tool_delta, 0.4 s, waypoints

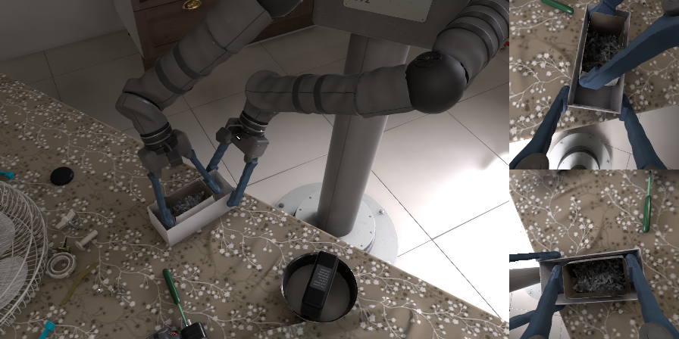R -139 804 575, 31 90 -30, -76 4 -65, 110. L -76 829 639, -41 85 -33, -63 0 78, 83. Camera 871, 0 77 64, 100 0 0

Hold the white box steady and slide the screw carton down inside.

R496500509500500500490 L500501500499500499497
